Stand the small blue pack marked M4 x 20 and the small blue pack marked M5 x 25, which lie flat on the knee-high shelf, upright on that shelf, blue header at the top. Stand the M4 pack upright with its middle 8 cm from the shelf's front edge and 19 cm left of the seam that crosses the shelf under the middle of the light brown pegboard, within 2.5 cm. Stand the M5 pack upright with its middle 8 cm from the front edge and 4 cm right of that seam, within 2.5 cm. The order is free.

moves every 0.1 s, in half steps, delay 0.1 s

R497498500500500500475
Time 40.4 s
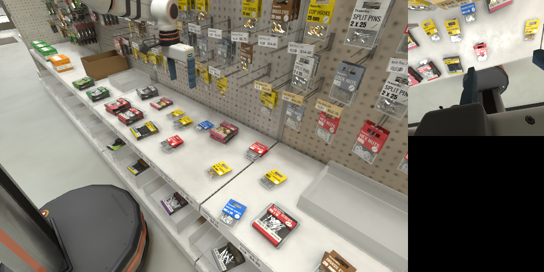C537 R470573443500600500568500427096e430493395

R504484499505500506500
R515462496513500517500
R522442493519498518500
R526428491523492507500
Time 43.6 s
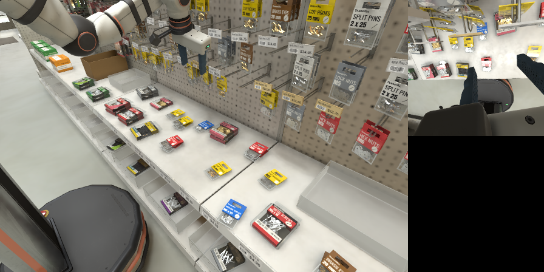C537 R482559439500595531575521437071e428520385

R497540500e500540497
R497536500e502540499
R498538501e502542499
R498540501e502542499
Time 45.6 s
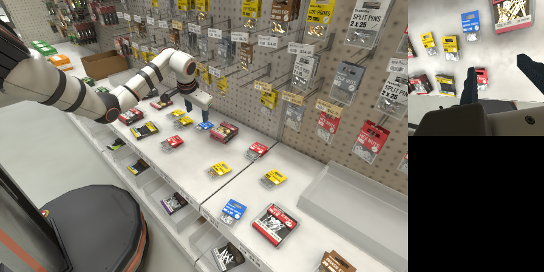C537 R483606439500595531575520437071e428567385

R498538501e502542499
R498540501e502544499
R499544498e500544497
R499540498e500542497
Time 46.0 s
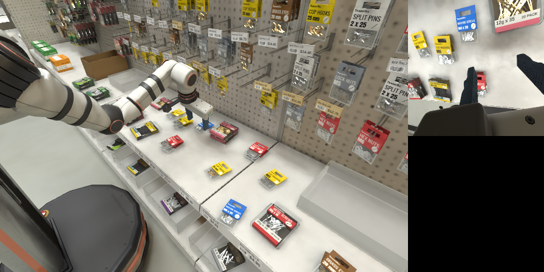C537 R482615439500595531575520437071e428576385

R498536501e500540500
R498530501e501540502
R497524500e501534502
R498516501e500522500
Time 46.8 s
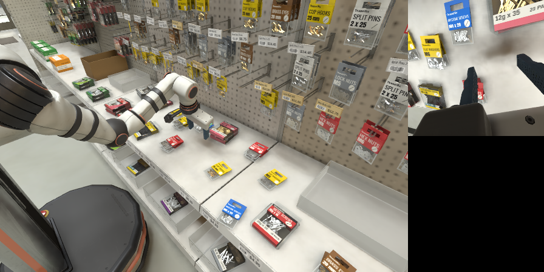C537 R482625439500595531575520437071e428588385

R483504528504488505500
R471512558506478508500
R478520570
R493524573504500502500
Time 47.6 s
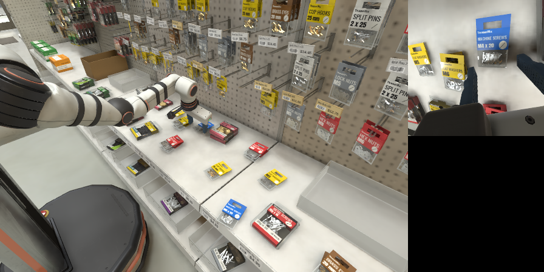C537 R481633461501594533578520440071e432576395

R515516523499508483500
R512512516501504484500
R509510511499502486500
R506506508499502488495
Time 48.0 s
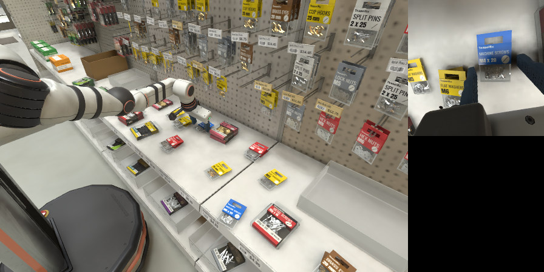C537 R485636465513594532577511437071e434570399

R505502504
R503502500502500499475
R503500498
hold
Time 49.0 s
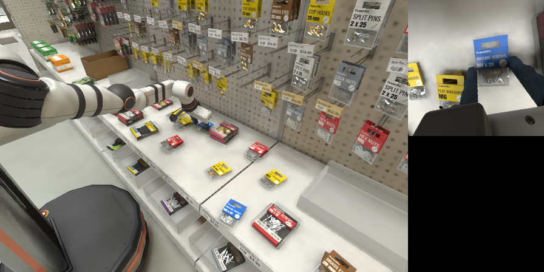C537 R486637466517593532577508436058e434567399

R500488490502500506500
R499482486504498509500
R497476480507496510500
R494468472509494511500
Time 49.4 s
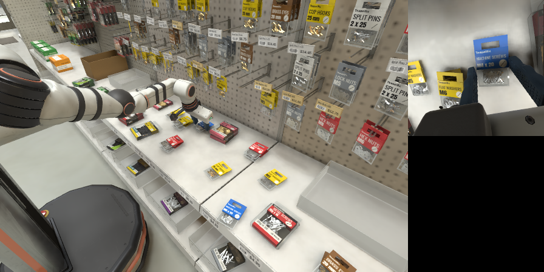C537 R486635464513593534576512437058e433572397

R490460465511492511500
R490452457514490512500
R490448447514490509500
R490458432511494501500
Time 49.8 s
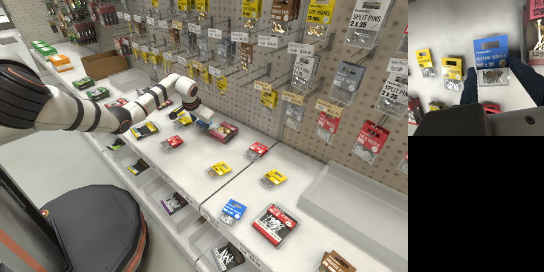C537 R485626456504590542578524442058e430582390

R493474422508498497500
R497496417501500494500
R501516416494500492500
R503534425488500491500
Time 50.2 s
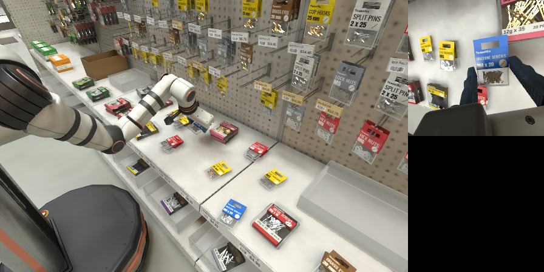C537 R483620440505588548580525445058e426593380

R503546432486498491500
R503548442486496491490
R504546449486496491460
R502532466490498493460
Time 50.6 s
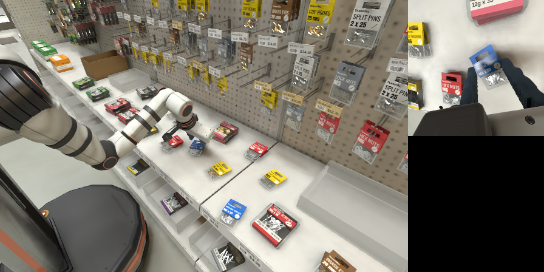C537 R484629424511591540582515444046e422599370

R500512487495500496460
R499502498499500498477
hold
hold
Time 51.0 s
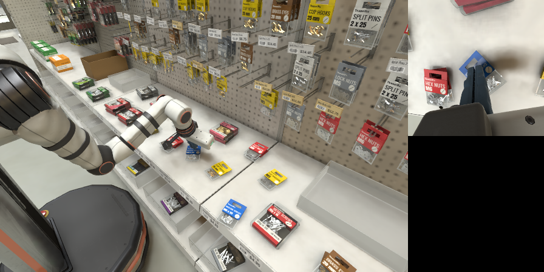C537 R484634420513593535583509445000e421600368

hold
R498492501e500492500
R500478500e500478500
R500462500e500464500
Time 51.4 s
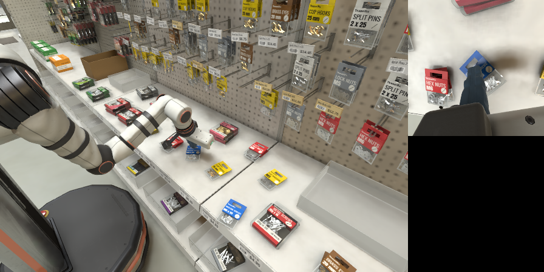C537 R484632420513593535583509445000e421599368

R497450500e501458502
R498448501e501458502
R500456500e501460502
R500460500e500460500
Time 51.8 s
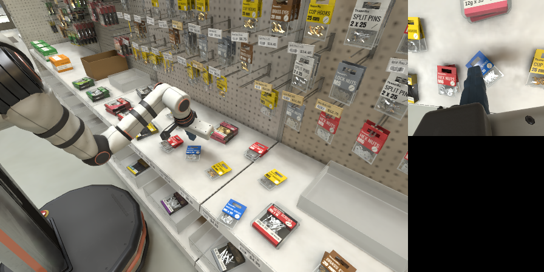C537 R484622420513593535583509445000e421591368

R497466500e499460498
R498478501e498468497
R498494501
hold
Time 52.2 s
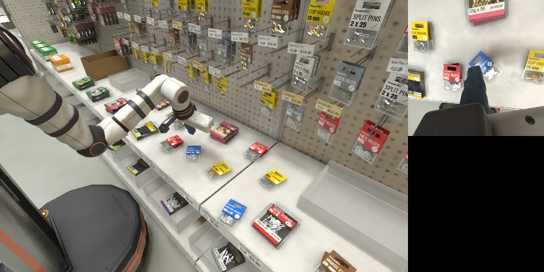C537 R484616420513593535583509445000e421582368

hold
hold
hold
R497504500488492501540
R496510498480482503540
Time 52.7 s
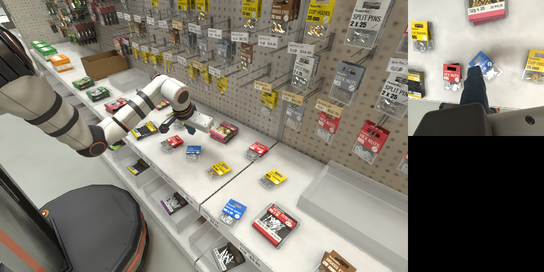C537 R484616420513593535583509445000e421582368

R493514498475478504540
R493514498475480504540
R496514498475480504540
R495514496475480504529
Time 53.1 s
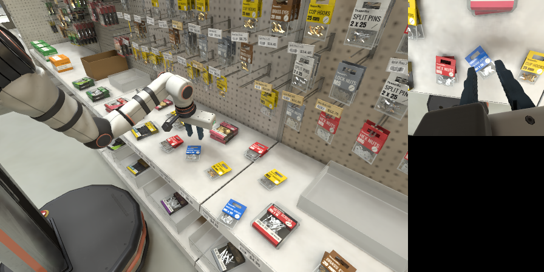C537 R483619419506598520590504456040e424579374

R493514498475480504500
R495514496475480504500
R496514498477482503500
R496514498478482504500
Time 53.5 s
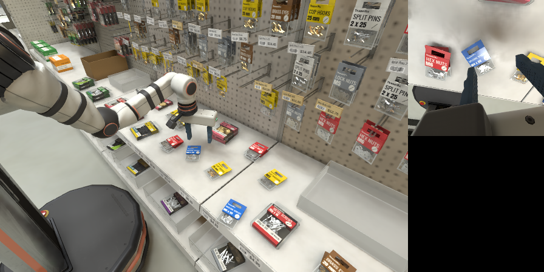C537 R483623418500600502596500471069e427575380

R496512498478482504500
R498512497477482503500
R498512497480484503500
R495512496484486502500
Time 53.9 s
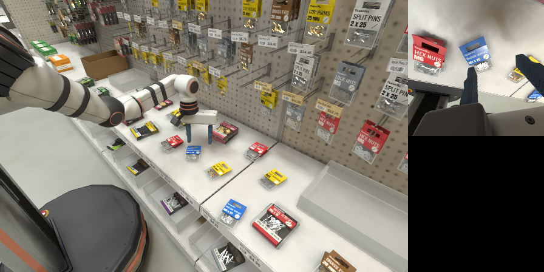C537 R482626418498599484599500485069e431569385

R496506498490490500500
hold
hold
hold
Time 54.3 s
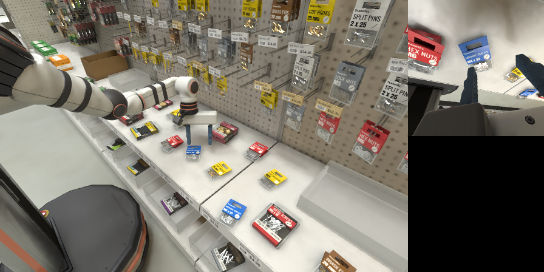C537 R482628417498597475600500492069e432566388

R480508503497500500500
R462516504492500499500
R468526502490500500500
R480534500490500500500
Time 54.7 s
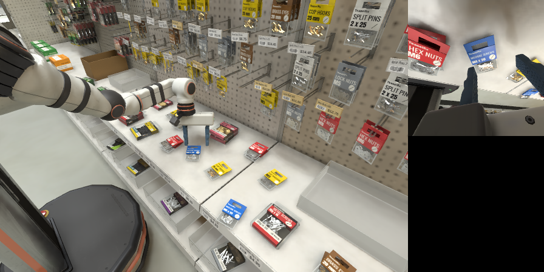C537 R478630418498596473600500492069e430567389

R492532499
R496526501
R498518501500500500500
R500512500500500500492
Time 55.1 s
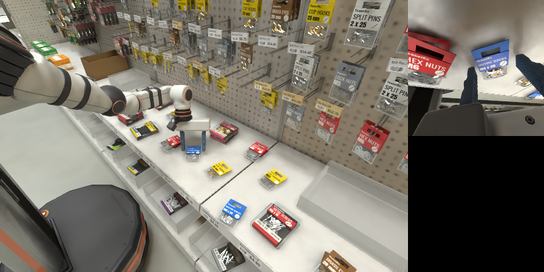C537 R475637418498595468600500492069e431564391

R503506500
R506500501500500500477
R504498499
R504498499
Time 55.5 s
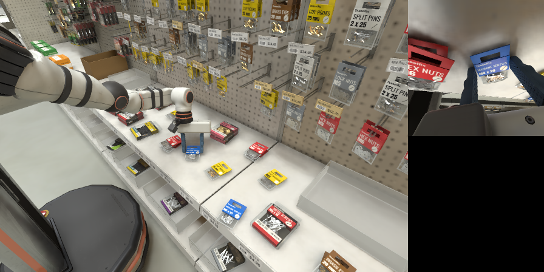C537 R476639418497595468600500492055e433562392

hold
hold
hold
R497484500507502502500
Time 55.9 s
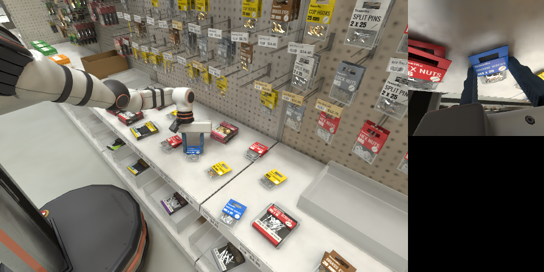C537 R477639418497595468600500492055e434561392

R497470500514506505500
R495466496521508504500
R495466496526508505500
R495468494531508504500
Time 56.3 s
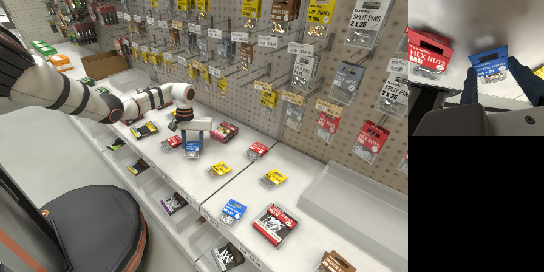C537 R476633418494598481599504488055e429569387

R494470492532506503500
R493474490533506500500
R493478490535506496500
R493482490535504493500
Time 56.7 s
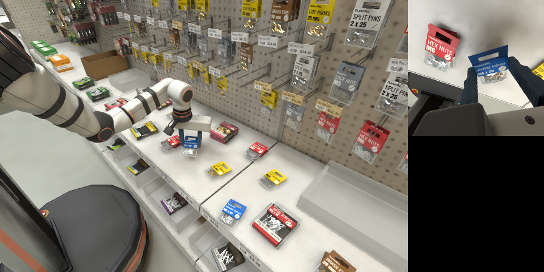C537 R475627416494600506599507484055e423577377

R490484490534504492500
R487486490531506488500
R487486493530508487500
R488488491530510487500
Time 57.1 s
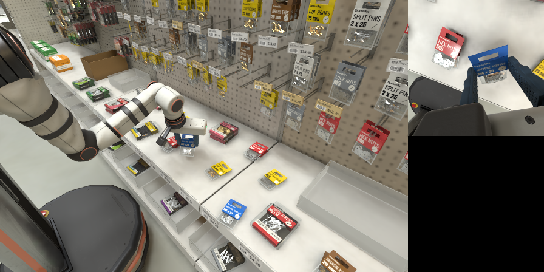C537 R473623414503595531598503482055e415584366

R488492491533510487500
R490494490533508487500
R490494490533508487500
R490496490533506487500
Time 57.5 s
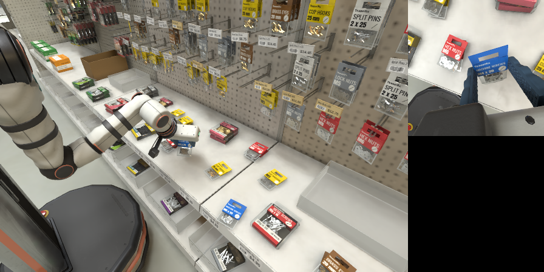C537 R471621412515584553597498475055e405587353

R488496491533504487500
R490498490533504487500
R490500490534504489500
R491502492534504489500
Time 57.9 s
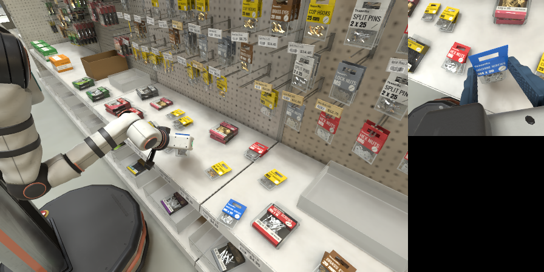C537 R468620410525566571596495471055e397586337

R491504494533504490500
R492506496531508491500
R496504498531512494500
R499504498528516497500
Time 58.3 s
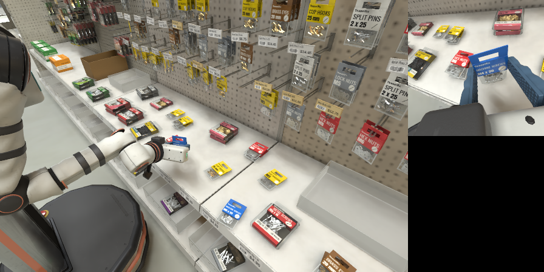C537 R467621408533544583593496465055e394582325

R502504499523516497500
R500504500513510497500
hold
hold
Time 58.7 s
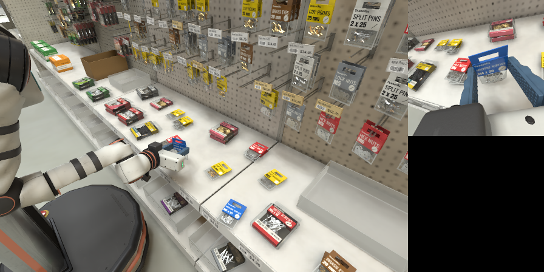C537 R467622408542532585590499456055e392581323

hold
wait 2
R502500503
hold
hold
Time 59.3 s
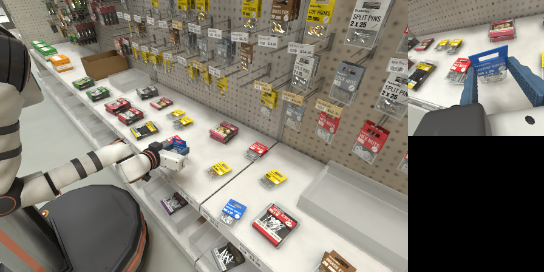C537 R467622408542532585590500456055e392581323

hold
R498514501
R497528500
R500526500498500501500
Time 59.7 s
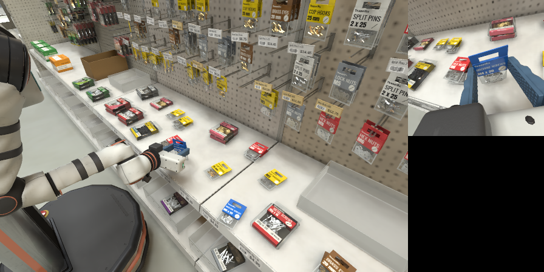C537 R467624408542532585590500456055e393581323

R500518500
R500512500
R500508500
hold
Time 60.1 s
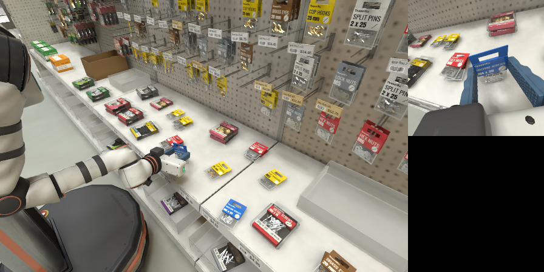C537 R467628408542532585590500456055e394582324

R498506501500500500535
hold
R498504501
hold
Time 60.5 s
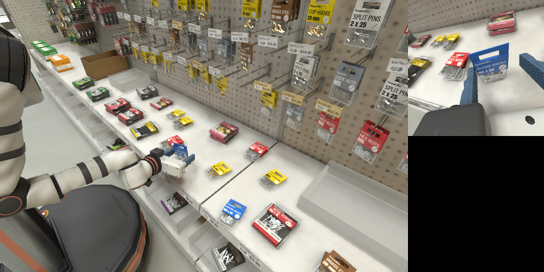C537 R467628408542532585590500456088e395582324

hold
R495500504
R491500504
hold
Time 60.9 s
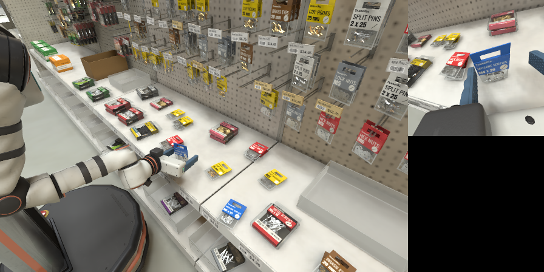C537 R466628409542532585590500456090e394582324

hold
hold
R486494495
R474488489498500501500
R481480482492494509500
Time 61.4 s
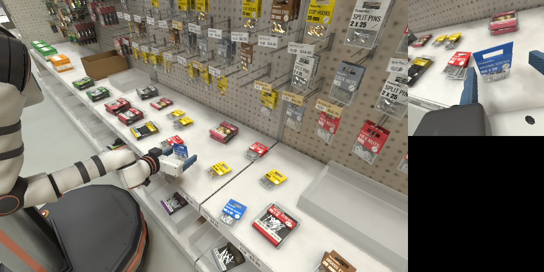C537 R465628408542532585590500456090e392581324

R496476475482490516500
R511478471476492518500
R522480470471496518500
R531484471469502516500
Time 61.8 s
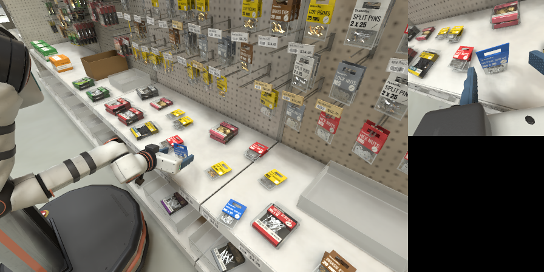C537 R463623403533546583592504460090e392579319

R538488471470506513500
R542490470469506512500
R547494469469508512500
R550496467467510510500
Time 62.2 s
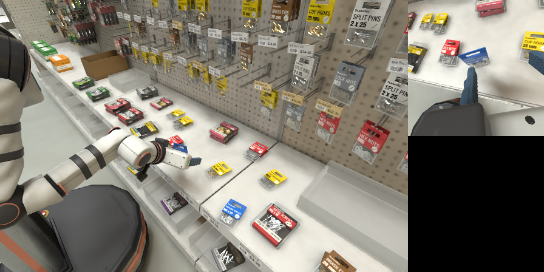C537 R471620396529567569590506457090e402579315

R552498465466512508500
R553500464468512507500
R555502460469510509479
R556506457467508510500
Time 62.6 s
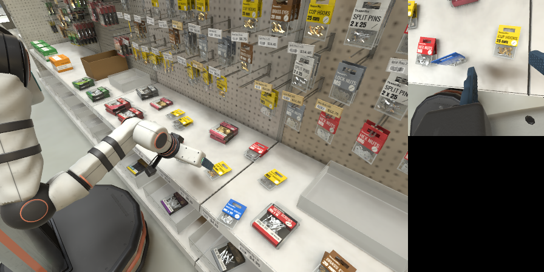C537 R482620388528583549586501449090e416580316

R556508455467508510500
R555508450467506513500
R553510444468506514500
R549514442471506515500
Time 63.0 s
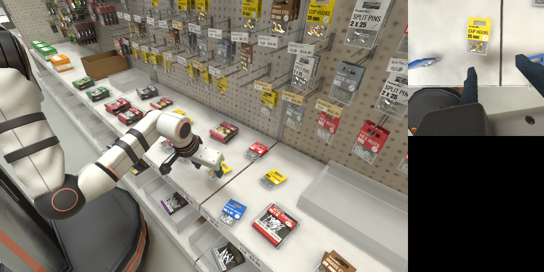C537 R494621377522594526583496444069e430578320

R545516440472504516500
R538518438473502518500
R533518437475502519500
R524518439480502520500
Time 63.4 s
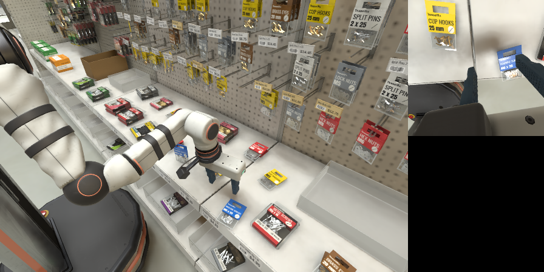C537 R504625364509599506582496443069e441575326

R515516448483502518500
R508508468490502510500
hold
R499498498
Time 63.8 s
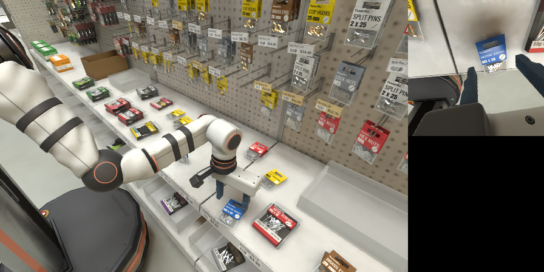C537 R508629353495600495581501442069e447573331

hold
R500502500
R503508498494500502500
R506516498491500504500
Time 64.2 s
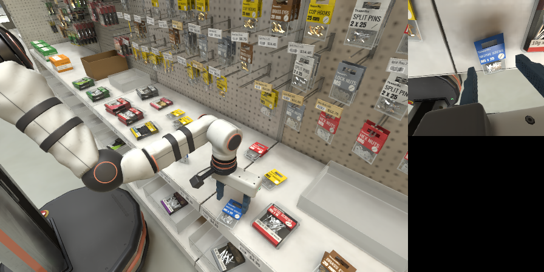C537 R508629353496600495581500442069e447573331

R504524499491500504500
R499532498491500504500
R497532500
R498526501497498500500
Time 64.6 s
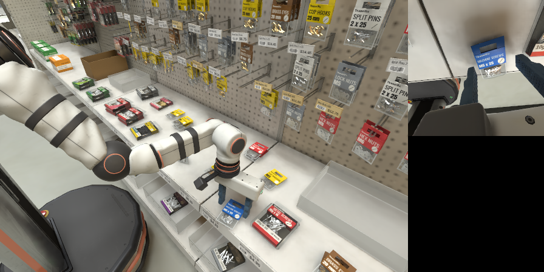C537 R509634352491599488581500441069e448573339

R500518500
R499512498500500500492
R502506499
R503500498499500498477
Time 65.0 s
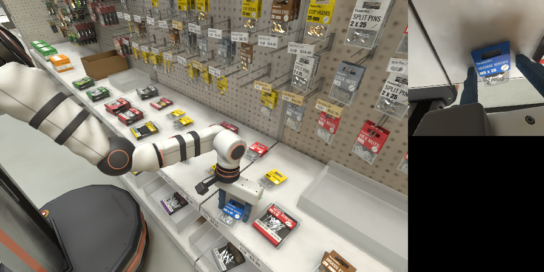C537 R509639352491599487581500442069e449573342

R503498498
R503498498
hold
hold
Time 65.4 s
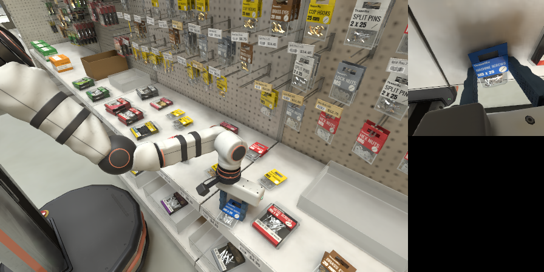C537 R509639352491599487581499442055e449573343

hold
hold
hold
R499498498
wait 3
R506476508508502491500
R511456517519504483500
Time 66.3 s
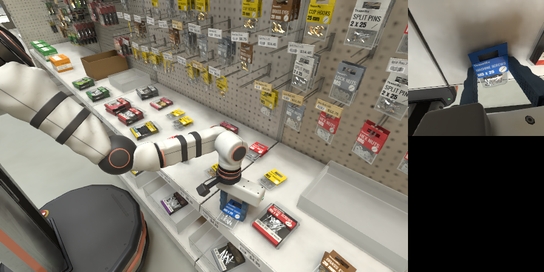C537 R510639352492599488581499442055e449573342

R511456524524504479500
R516464531526504478500
R518470534525504476500
R518476534525504476500
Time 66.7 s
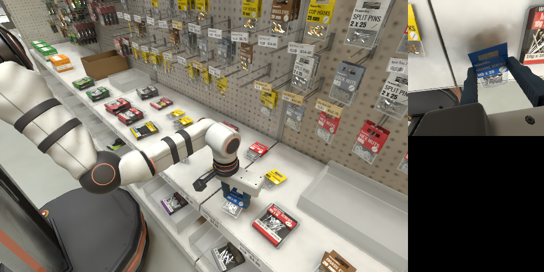C537 R514630357509599504579495439055e446573330

R516480533527502477500
R514480532529502475500
R510482530529504475500
R508484530527504477500
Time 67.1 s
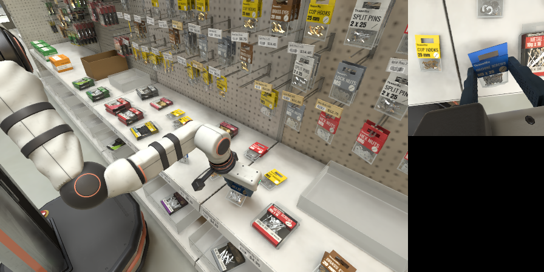C537 R517625364528593523577493436055e443571320

R504486525527502477500
R500488520530502477500
R494488515530500477500
R489490511530498477500
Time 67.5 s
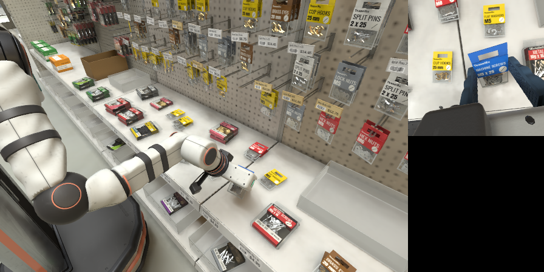C537 R518623369544580541574493433055e438569311

R485492507529498478500
R481494502529498478500
R479496499529498478500
R478498497531498478500
